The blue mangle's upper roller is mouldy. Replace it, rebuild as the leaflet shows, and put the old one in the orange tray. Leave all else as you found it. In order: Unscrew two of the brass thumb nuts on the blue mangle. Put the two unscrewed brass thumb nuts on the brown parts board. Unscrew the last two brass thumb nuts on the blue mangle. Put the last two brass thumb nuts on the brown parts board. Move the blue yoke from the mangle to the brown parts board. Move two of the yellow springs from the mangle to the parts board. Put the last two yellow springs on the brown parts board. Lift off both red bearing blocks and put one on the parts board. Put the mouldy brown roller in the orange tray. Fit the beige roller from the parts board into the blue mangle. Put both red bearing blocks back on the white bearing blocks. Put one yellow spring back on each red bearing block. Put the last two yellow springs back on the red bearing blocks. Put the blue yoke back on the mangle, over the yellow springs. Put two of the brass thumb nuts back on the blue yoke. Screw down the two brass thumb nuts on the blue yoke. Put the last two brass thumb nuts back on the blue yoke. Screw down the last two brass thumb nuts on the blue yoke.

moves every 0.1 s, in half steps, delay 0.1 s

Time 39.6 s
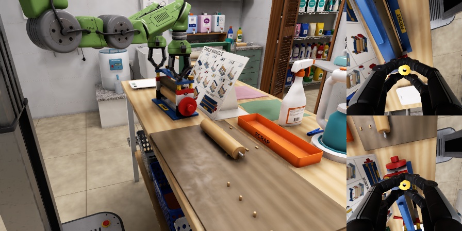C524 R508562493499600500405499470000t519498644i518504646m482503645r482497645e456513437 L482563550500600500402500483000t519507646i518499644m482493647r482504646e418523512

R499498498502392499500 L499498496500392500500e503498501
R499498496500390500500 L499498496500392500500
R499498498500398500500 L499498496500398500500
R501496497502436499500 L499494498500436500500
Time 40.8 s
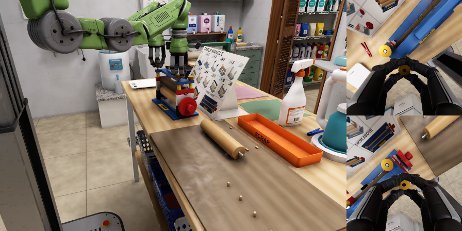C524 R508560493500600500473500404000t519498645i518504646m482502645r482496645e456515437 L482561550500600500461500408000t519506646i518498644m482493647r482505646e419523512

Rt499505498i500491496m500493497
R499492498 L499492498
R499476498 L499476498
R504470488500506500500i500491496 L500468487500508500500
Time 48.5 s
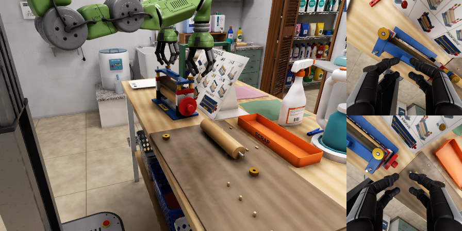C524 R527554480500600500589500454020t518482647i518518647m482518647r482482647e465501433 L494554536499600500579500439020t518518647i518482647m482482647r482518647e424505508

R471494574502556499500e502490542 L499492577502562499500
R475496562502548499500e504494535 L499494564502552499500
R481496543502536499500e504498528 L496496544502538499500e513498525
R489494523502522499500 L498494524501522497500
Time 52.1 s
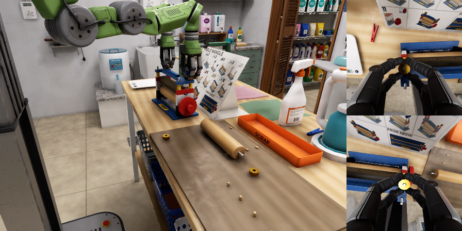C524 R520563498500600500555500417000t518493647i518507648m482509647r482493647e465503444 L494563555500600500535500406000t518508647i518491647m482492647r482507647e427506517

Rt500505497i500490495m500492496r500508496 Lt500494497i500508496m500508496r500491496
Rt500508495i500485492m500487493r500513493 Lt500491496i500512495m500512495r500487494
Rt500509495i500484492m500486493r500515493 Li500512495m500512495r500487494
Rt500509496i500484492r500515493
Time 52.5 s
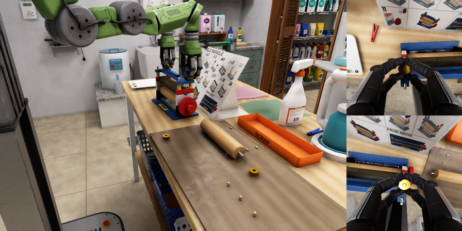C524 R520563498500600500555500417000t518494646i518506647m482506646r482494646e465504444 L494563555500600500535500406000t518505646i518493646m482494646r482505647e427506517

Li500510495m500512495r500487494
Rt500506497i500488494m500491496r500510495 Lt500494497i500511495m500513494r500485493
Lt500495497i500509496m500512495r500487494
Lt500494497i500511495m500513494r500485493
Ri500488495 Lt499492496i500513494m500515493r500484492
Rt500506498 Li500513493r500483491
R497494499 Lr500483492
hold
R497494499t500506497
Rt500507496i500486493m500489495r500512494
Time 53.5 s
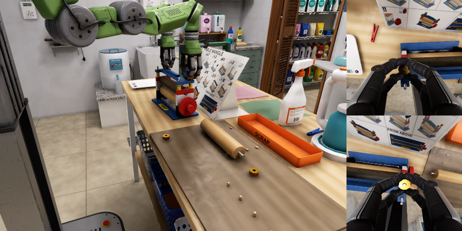C524 R520563499500600500555500417000t519495646i518506647m482506646r482494646e465503444 L494563555500600500535500406000t519502645i518496646m482494646r482505647e427506517

Rt500508496i500485493m500488495r500514494
Rt500509496i500483492m500487494r500515493
R497496497500474500500 L497498497500474500500
R497496497500432500500 L497498497500432500500
R497496499500404500500 L497496497500404500500
R497496499501396502500t500508496i500485492m500488494r500514493 L497498497500396500500t500494498i500507497m500510496r500491496
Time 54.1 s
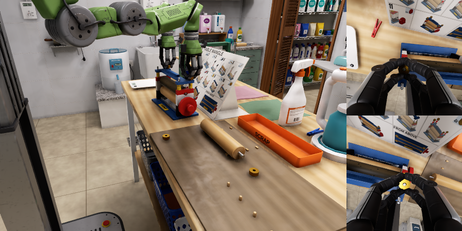C524 R520563499500600500573500431000t519495646i518506647m482506646r482494646e465504444 L494563555500600500556500417000t519504646i518497645m482496646r482502646e427508517

R497496497501394502500t500509496i500483492m500486494r500515493 L497498497500396500500t500492496i500508496m500512494r500490494
R497496499502396499500 L495498498500396500500t500491496i500510496m500513494r500488494
R497496499502396499500 L497498497500396500500t499490495i500512494m500515492r500486493
R497496499500396500500m500486493 L497496497500396500500
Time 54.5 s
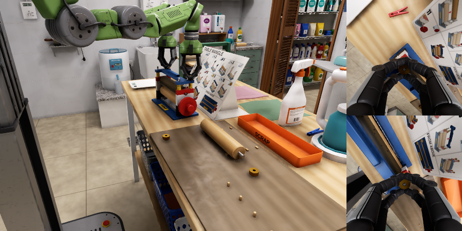C524 R520563498500600500600500502000t519495646i518506647m482505646r482494646e465507444 L494563555500600500598500480000t519505646i518498645m482496646r482502646e427512517

R497496499500396500500r500516492 L497498497500396500500
R497498499500396500500t500510495 L497498499498396501500
R497498499500396500500 L497498499498396501500
R497498499500394500500 L497498499501396502500m500515493
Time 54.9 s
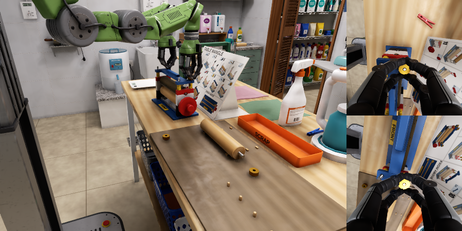C524 R520563498500600500570500572000t519495646i518506647m482505646r482494647e466510444 L494563555500600500584500554000t519506647i518498645m482495646r482502646e428516517

R497498499500394500500 L497498499501396502500
R497496499500396500500 L497498499500396500500t499490495i500509496m500512495r500490494
R497496499500396500500 L497498499500396500500t499487494i500512494m500515492r500486492
R497498499500396500500 L496498499500396500500t499489495i500510496m500512494r500490494
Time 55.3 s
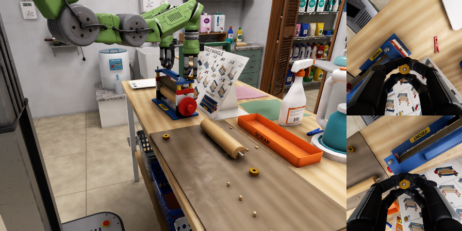C524 R520563498500600500499500600000t519495646i518506647m482505646r482494647e466512444 L494563555500600500522500598000t519507647i518497645m482495647r482502646e429519518

R497498499500396500500 L496498499500396500500t500487494i500513494m500516492r500486493
R497498499500396500500 L496498499498396501500
R497496499500394500500 L495498498498394501500
R497496499500396500500 L495498498500396500500e505506502
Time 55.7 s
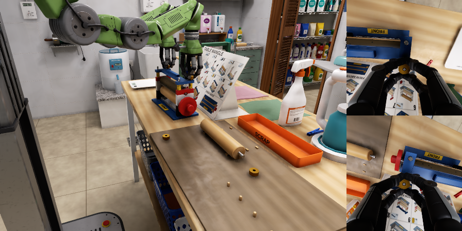C524 R520563498500600500429500570000t519495646i518506647m482505646r482494647e466515445 L494563555500600500447500585000t519507648i518497645m482494647r482501646e430523518

R497498499500396500500 L497498497500396500500
R497498499502396499500 L497498497500396500500e503496501
R497498499502396499500 L497498497498396501500
R497498499500396500500 L497498497498396501500e503496503
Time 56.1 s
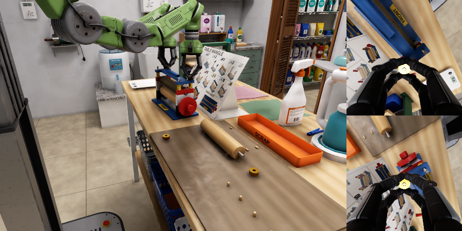C524 R520563499499600500400499500000t519495646i518506647m482505646r482494647e467517445 L494563555500600500403500523000t519507648i518497645m482493647r482501646e430524518

R497498499500396500500i500483491 L497498497500396500500
R497498499502396499500 L497498497500396500500e503500501
R497498499502394499500 L497498497500396500500
R497498499500396500500 L497498497498398501500e505500502
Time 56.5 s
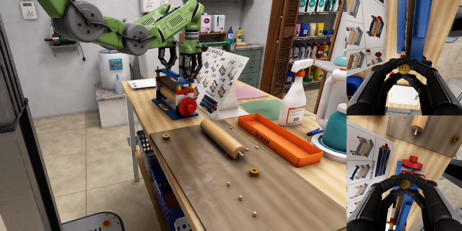C524 R520563498500600500429500430000t519495646i518506647m482505646r482494647e467520445 L494563555500600500415500448000t519507648i518497645m482493647r482501646e430524518

R497498499500452500500t500507496i500486492m500489494r500513493 L497498497500452500500t499489495i500511495m500515493r500490495
R497498499500538500500t500500498i500495496m500498497r500504497 L497500497500538500500t499497497i500501498m500506496r500500498
R497498497500594500500t500493500i500505499m500506500r500494500 L497498499500594500500t499505499i500492501m500496499r500511501
R497498497499612498500t500491501i500509500m500511502r500488502 L497498499500612500500t500510500i500488501m500492499r500514501
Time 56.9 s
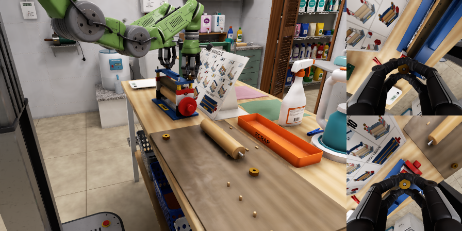C524 R520563499499600500453500412000t519494646i518506647m482504645r482497645e468520446 L494563555500600500433500426000t519504646i518497645m482494647r482501645e430524518

R497496497500614500500i500510501m500511502r500486502 L497498497501614497500t500511501i500488502m500490501r500513502
R497498497500614500500i500509501m500508501r500491501 L497498497499612498500i500490502r500509501
R497498497500614500500i500504500m500503500r500497500 L497496499500612500500t500502500i500497500r500503500
R497500497500612500500i500501500m500499500r500501500 L499498498502612499500m500499500
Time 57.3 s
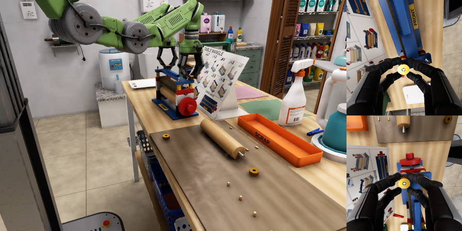C524 R520562499500600500403500476013t519486647i518515647m482515647r482485646e467517445 L494563555500600500400500500014t519515646i518485647m482486647r482515647e429521518

R499498498500610500500i500499500 L499498498502612499500t500499500i500502500r500499500
R499500498500612500500i500498500m500499500e503490501 L499498496500612500500e500474500
R499498496500612500500 L499498496500612500500i500501500
R499498496500612500500i500499500 L499498498502612499500
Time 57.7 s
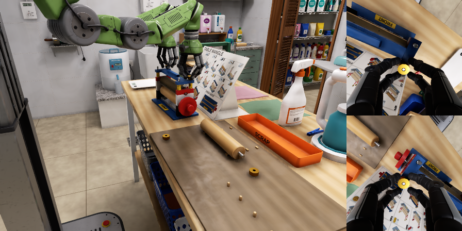C524 R520562499500600500417500556014t519485647i518516647m482515647r482485646e466515445 L494563555500600500433500574014t519515646i518485647m482485647r482515647e428517517

R499498496500612500500 L497498499502612499500
R497498497500612500500 L497496497499612498500
R497498497500612500500 L497498497500612500500
R499498496500612500500 L499498498502610499500
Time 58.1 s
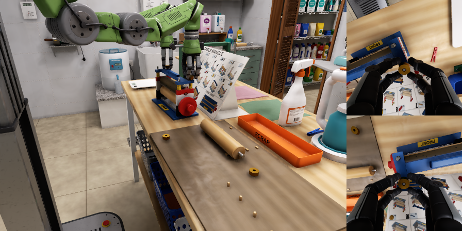C524 R520562499500600500487500599013t519485647i518515647m482515647r482485646e466511444 L494563555500600500511500599013t519515646i518485646m482485647r482515647e428513517

R499498498502612499500 L499498498502612499500
R499498498500612500500 L499498496500612500500
R497498497500612500500 L499498496500612500500
R497498497500612500500 L499496498499612498500
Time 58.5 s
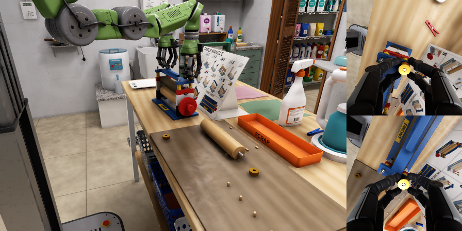C524 R520562499499600500564500576013t519485647i518515647m482515647r482485646e466506444 L494563555500600500581500559013t519515646i518485646m482485647r482515647e427509517

R497500497500612500500 L497498497499612498500
R499498496499612498500 L497498499501612497500
R499498496499612498500 L497498497502612499500e503498501
R497498499500612500500e503490501 L497498497500612500500e505506502
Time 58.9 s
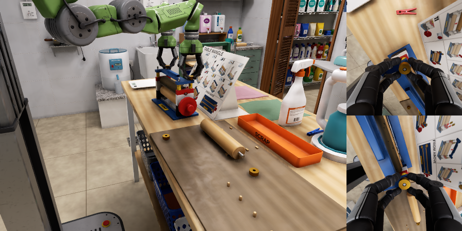C524 R520562499500600500600500503013t519485647i518515647m482515647r482485646e465502444 L494563555500600500598500479013t519515646i518485646m482485647r482515647e427505517

R497498499502612499500 L499498496500612500500
R499498496502612499500t500501500m500499500 L499498498500612500500r500499500e503494501
R499498496500612500500t500505500i500495500m500495500r500505500 L499496498499612498500t500495500i500505500m500505500r500495500
R499498496500612500500 L497498499499612498500e503500501
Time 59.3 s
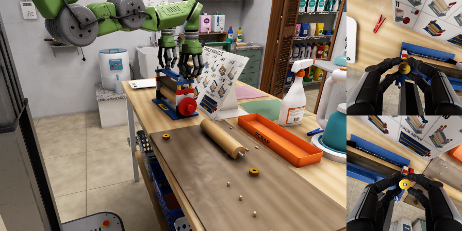C524 R520562499500600500569500428013t519485647i518515647m482515647r482485646e465499443 L494563555500600500550500413013t519515646i518485646m482485647r482515647e427505517

R497498499500582500500t500505500i500495500m500495500r500505500 L497500497502582499500t500495500m500505500r500495500
R497498499500538500500t500505500i500495500m500495500r500505500 L497498497502538499500t500495500i500505500m500505500r500494500
Rt500505500i500495500m500495500r500505500 L499498496500510500500t500495500i500500499m500505500r500495500
Rt500505500i500495500m500495500r500505500 Lt500495500m500505500r500495500
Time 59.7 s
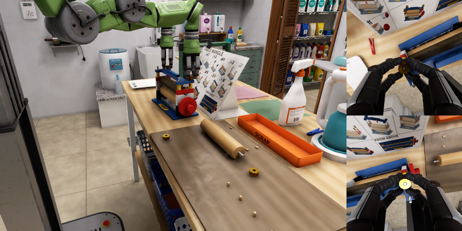C524 R520562499500600500518500402002t519491647i518510647m482510647r482491647e465495444 L494563555500600500494500400004t519509647i518489647m482490647r482509647e427505516

R499498496t500503498i500496498m500496498r500504498 Lt500499499i500504499m500503499r500497499
Rt500507497i500490496m500490496r500509496 Lt500497497i500509497m500507496r500493496
Rt500508496i500488495m500489495r500510495 Lt500498498m500506496r500494496
Rt499509497i500487495m500488495r500511495 L496494499t500495498i500508497m500508496r500492496
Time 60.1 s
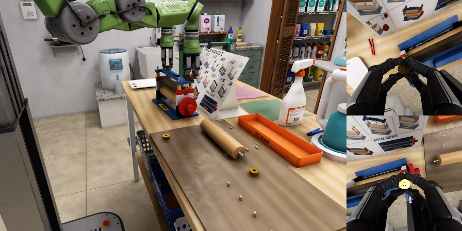C524 R520562499499600500518500402000t519495646i518507647m482507647r482494646e465495444 L494563555500600500493500400000t519506646i518492646m482493647r482506647e427505517

R499498496i500487494m500489495r500510496 Lt500494498i500508497m500509496r500491496
L495494498i500509496m500510495
Rt500504498i500492496m500493497r500507497 Lt499493497i500511495m500511495r500489495
Rm500493497 Lt499492496i500512494m500513494r500488494
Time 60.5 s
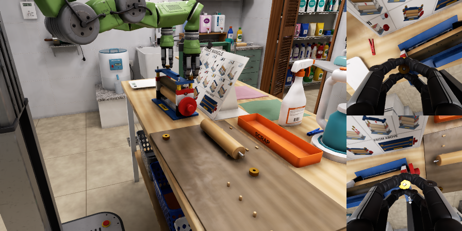C524 R520563498499600500518500402000t519498646i518504646m482503646r482497645e465495444 L494563555500600500493500400000t519506646i518493646m482493646r482505646e427505517

R497496497500498500500t500506497i500490496m500491496r500509496 L497496497500496500500i500513494r500487494
R499496496500464500500t499507496i500488494m500489494r500511495 L497494497500462500500t500491496i500513494m500514494
R499496496500420500500t499505497i500490495m500491496r500509496 L495494498500418500500
R497496497501396497500t499506497i500489494m500490495 L495496498500394500500r500487494
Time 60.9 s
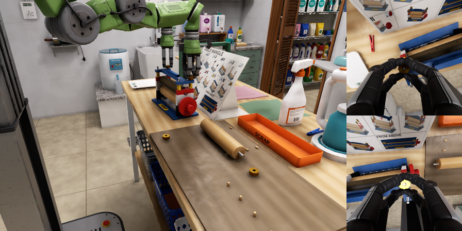C524 R520563498499600500536500407000t519498646i518505646m482503646r482496646e465495444 L494562555500600500513500401000t519506646i518494645m482494646r482505646e427505517

R497496499502388499500t499507497i500487494m500489495r500512494 L495498498500386500500i500513494
R497496499500388500500t499508496i500486493m500488493r500513493 L495496498500386500500r500486493
R499498498500390500500t499508496i500485493m500487494r500514493 L497496497500386500500
R497498499502390499500 L497498497501386502500
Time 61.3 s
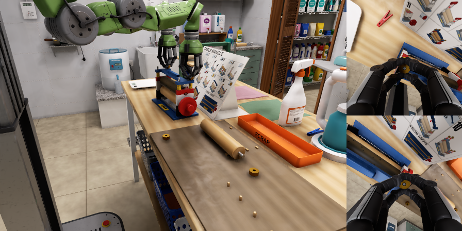C524 R520562498500600500593500463000t519498646i518505646m482502645r482496646e465499444 L494562555501600500582500442000t519506646i518495646m482494646r482505646e427510517

R497496499502390499500m500488494 L497498497499386503500
R497498499500390500500t500505497i500490495m500492496r500510495 L497498497500386500500
R497498499500390500500t500509496i500485492m500487493r500515493 L495498498500386500500
R497498499500388500500 L495498498500386500500
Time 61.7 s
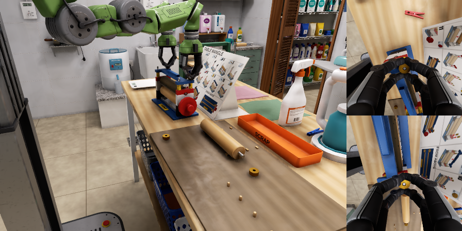C524 R520562498500600500591500542000t519498645i518505646m482502646r482495646e465502444 L494562555500600500597500522000t519506646i518495645m482494646r482505646e428514517

R497498497500388500500t499509496 L497498499500386500500
R497498497500390500500r500516492 L497498499500388500500
R497498499500390500500 L497498499498388501500
R497498499500388500500 L496498499498388501500m500514493
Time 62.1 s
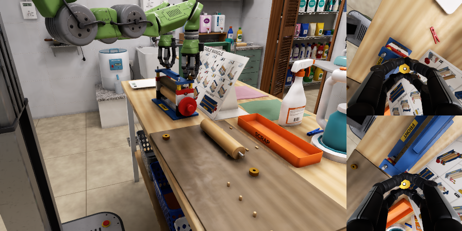C524 R520562498500600500530500595000t519499646i518506647m482502645r482495647e465506444 L494562555501600500548500587000t519506646i518495645m482494646r482505646e428518517

R497498499500388500500 L496498499501388502500
R497498497500390500500i500484492 L496498499501388502500
R497498497500390500500 L496498499500388500500
R497498497500390500500 L496498499500388500500e506506504
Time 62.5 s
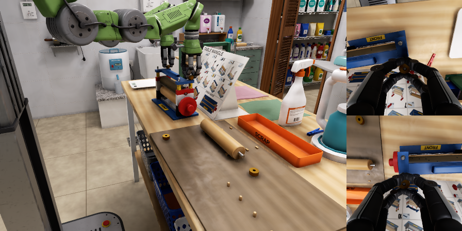C524 R520562498500600500450500587000t519499646i518506647m482502645r482494647e466509444 L494562555500600500468500595000t519506646i518495646m482494646r482505646e429522518

R497498497500390500500 L494498500498388501500
R499498496500390500500 L494498500498388501500e503498503
R497498499499390498500 L495498498500388500500e503494501
R497498499499390498500 L497498497501388502500
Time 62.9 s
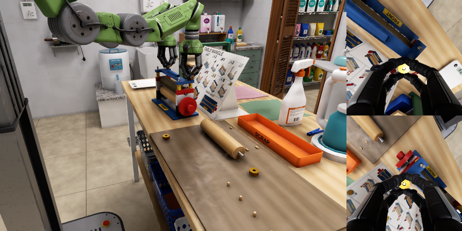C524 R520562498499600500403499522000t519499646i518506647m482502645r482494647e466512444 L494562556500600500408500539000t519506646i518495646m482493646r482504646e430523518

R497498497500390500500 L497498497498388501500e505500502
R499498498500388500500 L497498497498386501500
R499498498500388500500 L495498498500386500500e503498501
R497498497500390500500 L497498497500388500500
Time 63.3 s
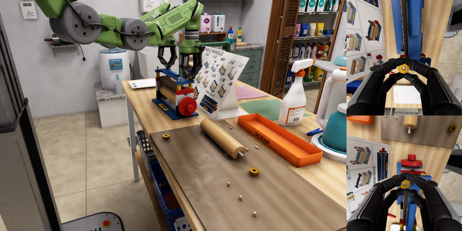C524 R520562499500600500418500443000t519499646i518507647m482502645r482495647e466515445 L494562555500600500410500457000t519506646i518495646m482493646r482504646e430523519

R497498497502396499500 L497498497500396500500t499492496i500511495m500513494r500490495
R497498499500464500500t499504497i500487493m500492495r500512493 L497498499500464500500t499497499i500504499m500505498r500497499e503498501
R497498499500552500500t499496499i500497497m500502499r500502497 L496498499500552500500t500503501i500497501m500498501r500504501
R497498497500600500500t499488501i500507500m500511501r500492500 L496498499500600500500t500508500i500491500m500492500r500509500
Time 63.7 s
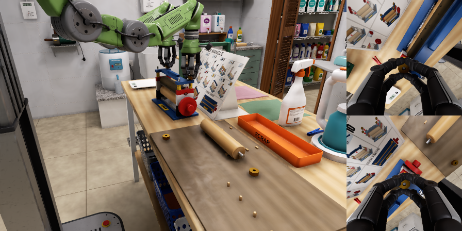C524 R520562498500600499449499414000t519498645i518505646m482502645r482496646e467517445 L494562555500600500437500422000t519506646i518494646m482493646r482505646e430524518

R497496497500612500500t500487501i500511501m500512501r500489501 L495500498500612500500t500510500i500491500r500508500
R497498499500614500500t500488502i500512502m500512502r500488502 L497498497502614499500t500509500i500492500m500494500
R499500498500614500500t500494501i500509501r500491501 L497498499502614499500t500503500
R499498496500612500500t500499500i500503500m500502500r500497500 L499498498500612500500i500499500r500502500
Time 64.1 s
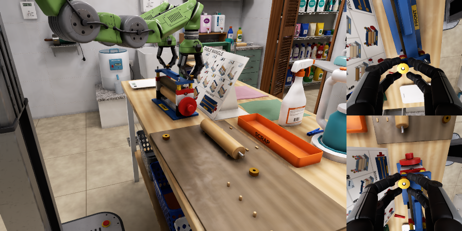C524 R520562499500600500402500479014t519485647i518515647m482514646r482486646e466513445 L494562555500600500400500494015t519516646i518485646m482486646r482513646e429520518

R499498496500612500500i500499500r500501500 L499498496500612500500i500501500
R499500496500612500500t500502500m500499500r500502500 L499498496500612500500t500499500e497476499
R499498496500612500500 L499498496500612500500
R497496497500612500500 L499498496499612498500
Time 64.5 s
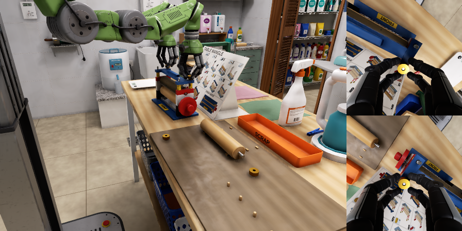C524 R520562498500600500419500558014t519485647i518515647m482515646r482485646e466510444 L494562555500600500429500570014t519515646i518485647m482486647r482515646e428516517

R497498499500612500500 L499496498499612498500
R497500499500612500500 L497498499502612499500
R499498496500612500500 L497498499502612499500
R499498496500612500500 L499498496500612500500
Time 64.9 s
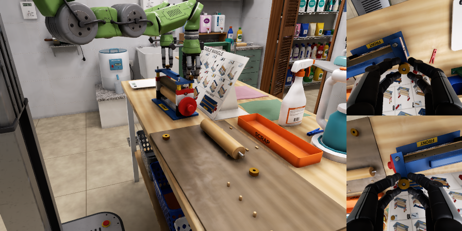C524 R520562499500600500489500599013t519486647i518515647m482515647r482485646e466505444 L494562555500600500504500600013t519515646i518485647m482486647r482515646e428513517

R499498496500612500500 L499496496500612500500e500474500
R499498498500612500500 L499498498501612497500
R497498497499612498500 L499498496501612497500
R497498497499612498500 L497498497500612500500
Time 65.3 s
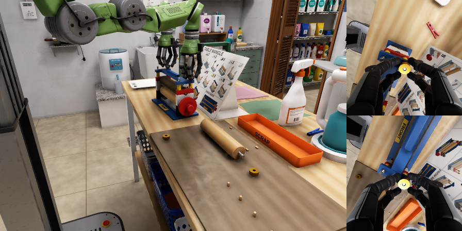C524 R520562498499600500567501574013t519486647i518515647m482515647r482485646e466501444 L494562555500600500577500564013t519515646i518485647m482486647r482515646e427508517

R497498497502612499500 L497498497500612500500
R499498498502612499500 L497498499502612499500
R499498498500612500500 L499498498501612497500e503498501
R499498496500612500500 L499498496500610500500e503504503
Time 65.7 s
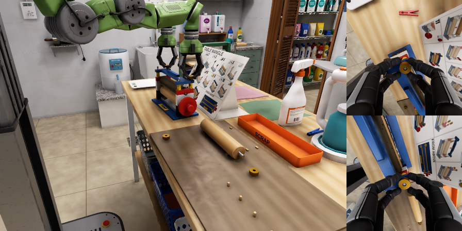C524 R520562498500600500600500500013t519486647i518515647m482515647r482485646e465496443 L494562555500600500599500485013t519515646i518485647m482486647r482515646e427504517

R499498496500612500500 L497498499500612500500e505506502
R497498497500610500500 L499498498499612498500
R497498497500612500500t500502500i500498500m500498500r500501500 L497498497499612498500t500499500i500501500m500502500r500499500e503500501
R497498497500612500500t500506500i500495500m500495500r500505500 L497496497502612499500t500496500i500505500m500505500r500496500
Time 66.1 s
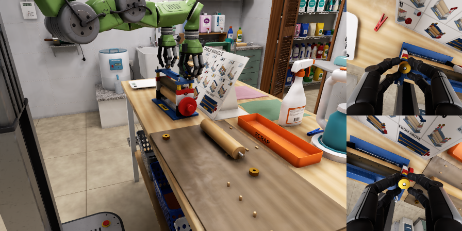C524 R520562499500600500567500426013t519486647i518515647m482515647r482485646e465495444 L494562555500600499555499417013t519515646i518485647m482486647r482515646e427505517

R499500496500610500500i500495500m500495500 L497498497502610499500
R499498496500576500500t500506500i500494500m500495500r500505500 L499500496500576500500t500496500i500505500m500505500r500496500
R499498498500530500500t500506500i500494500m500494500r500505500 Lt500496500i500500499m500505500r500495500
Ri500494500m500495500r500505500e501558502 Lt500496500i500499500m500505500
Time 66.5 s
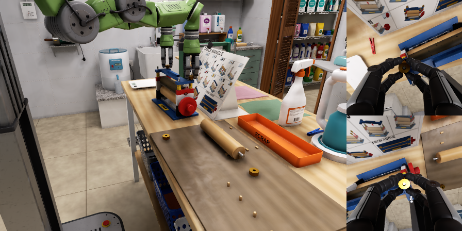C524 R520562498499600500509500400001t519492647i518509647m482510647r482490647e466495444 L494562555500600500494500400005t519510646i518489647m482491647r482511646e427503516

Rm500495500r500505500e500552500 L497498497500500500500t500495500m500505500r500495500
R497498497t500504498i500494497m500494497r500505498 Lt500495500r500495500
R497494497499496498500t500506497i500492496m500492496r500507497 L497494499500496500500t500496498i500506498m500506497r500495498
R497494497499462498500i500491496m500492496 L497494499500462500500t499494497i500510497m500510496r500491496
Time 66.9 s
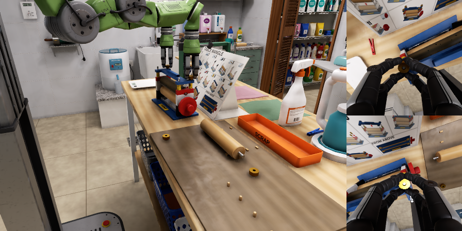C524 R520562498499600500509500400000t519494647i518507647m482506647r482493647e466495444 L494562555500600500494500400003t519507647i518488647m482494647r482507647e427503516

R497496499500418500500t500509496i500487494m500489495r500511495 L497496499500418500500t499493497i500512496m500512495r500489495
R497498499501394502500t500510496i500486494m500488495r500512495 L497498499500394500500t499493497i500511496m500512495r500488495
R499498496502388499500t500511495i500484493m500487494r500513494 L495498498500388500500t500492496i500511495m500514493r500487494
R497498497502388499500t500511495i500483492m500486493r500515493 L495498498500388500500t500491496i500512495m500515493r500486494
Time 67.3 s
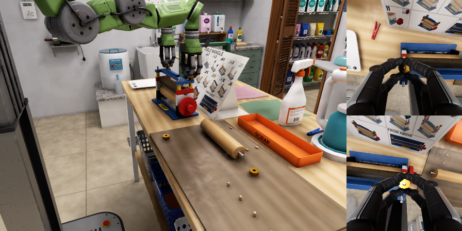C524 R520562498500600500564500423000t519496647i518507647m482505646r482493647e465496444 L494561555500600500551500414000t519506646i518493645m482495647r482506647e427505517

R497498497500388500500t500512494i500482491m500485492r500516492 L495498498501388502500t500490495i500513494m500516491r500484492
R499498498500388500500 L497498497501388502500m500516492
R497498499500388500500m500485493 L497498497500388500500
R497498499500388500500 L497498497500388500500
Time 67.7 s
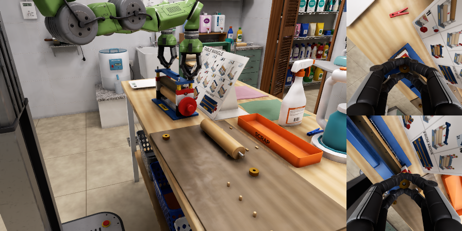C524 R520562498500600500600500496000t519496647i518507647m482505646r482494647e465500443 L494561555500600500598500480000t519505646i518494645m482496647r482506647e427510517

R497498499500388500500 L497498499500388500500
R497498499500388500500 L497498499500388500500
R497498499500388500500 L497498499498388501500r500487494
R497498499500388500500 L496498499498388501500
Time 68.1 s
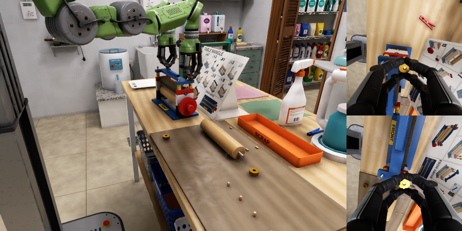C524 R520562498500600500570500572000t519496647i518507647m482505646r482494647e465504444 L494561555501600500580500560000t519505646i518494645m482497646r482503645e428514517

R497498499500388500500 L496498499501388502500
R497498497500388500500 L496500499501388502500
R497498497500386500500 L496500499500388500500
R497498499500388500500 L496498499500388500500
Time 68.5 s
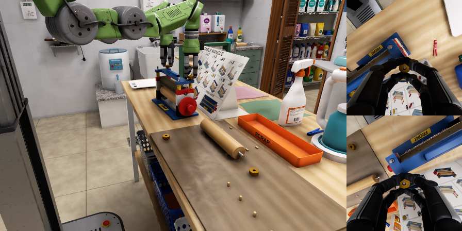C524 R520562498500600500494500600000t519496647i518507647m482505646r482494646e465507444 L494561555500600500510500600000t519505646i518494645m482496647r482502645e429518518

R497498499500388500500 L494500500499388503500
R497498497500388500500 L495500498499388503500
R497498497500388500500 L495500498500388500500
R497498499500388500500 L495500498500388500500e503502501
